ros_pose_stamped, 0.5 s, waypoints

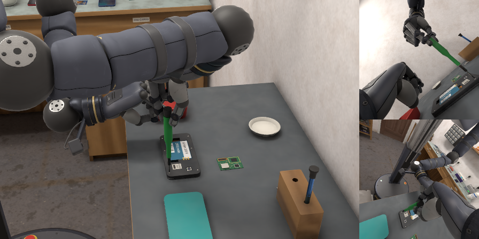R 436 -163 1021, -3 2 -100, -82 57 4, 2, tips 15 34 124, 16 58 125, 6 45 63, -10 43 56, -22 42 51. L 428 -49 955, 84 25 -49, -51 3 -86, 0, tips 21 -44 80, 18 -48 125, 6 -43 74, -10 -40 67, -22 -39 60. Base. Camera 509 -868 1489, -6 83 -56, 100 7 -1
right_pose: {position: {x: 0.4362, y: -0.1628, z: 1.0214}, orientation: {x: 0.463, y: -0.886, z: -0.015, w: 0.009}}
right_gripper: {position: 0.0022}
right_thumb: {thumb_x: 0.0154, thumb_y: 0.0340, thumb_z: 0.1237}
right_index: {index_x: 0.0158, index_y: 0.0578, index_z: 0.1254}
right_middle: {middle_x: 0.0064, middle_y: 0.0448, middle_z: 0.0631}
right_ring: {ring_x: -0.0103, ring_y: 0.0433, ring_z: 0.0561}
right_little: {little_x: -0.0221, little_y: 0.0416, little_z: 0.0506}
left_pose: {position: {x: 0.4281, y: -0.0495, z: 0.9551}, orientation: {x: -0.644, y: 0.574, z: -0.267, w: 0.429}}
left_gripper: {position: 0.0000}
left_thumb: {thumb_x: 0.0209, thumb_y: -0.0443, thumb_z: 0.0804}
left_index: {index_x: 0.0176, index_y: -0.0479, index_z: 0.1246}
left_middle: {middle_x: 0.0060, middle_y: -0.0434, middle_z: 0.0743}
left_ring: {ring_x: -0.0101, ring_y: -0.0398, ring_z: 0.0666}
left_little: {little_x: -0.0223, little_y: -0.0387, little_z: 0.0599}
base: {forward: 0.0000, left: 0.0000, turn_left: 0.000}

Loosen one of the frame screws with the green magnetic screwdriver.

right_pose: {position: {x: 0.4369, y: -0.1635, z: 1.0182}, orientation: {x: 0.572, y: -0.820, z: -0.014, w: 0.015}}
right_gripper: {position: 0.0000}
right_thumb: {thumb_x: 0.0189, thumb_y: 0.0611, thumb_z: 0.1119}
right_index: {index_x: 0.0209, index_y: 0.0306, index_z: 0.1123}
right_middle: {middle_x: 0.0063, middle_y: 0.0443, middle_z: 0.0637}
right_ring: {ring_x: -0.0106, ring_y: 0.0427, ring_z: 0.0558}
right_little: {little_x: -0.0217, little_y: 0.0416, little_z: 0.0505}
left_pose: {position: {x: 0.4286, y: -0.0497, z: 0.9549}, orientation: {x: -0.644, y: 0.574, z: -0.267, w: 0.429}}
left_thumb: {thumb_x: 0.0210, thumb_y: -0.0440, thumb_z: 0.0798}
left_index: {index_x: 0.0172, index_y: -0.0476, index_z: 0.1243}
left_middle: {middle_x: 0.0060, middle_y: -0.0432, middle_z: 0.0748}
left_ring: {ring_x: -0.0101, ring_y: -0.0399, ring_z: 0.0665}
left_little: {little_x: -0.0221, little_y: -0.0389, little_z: 0.0600}
base: {forward: 0.0002, left: 0.0000, turn_left: 0.000}
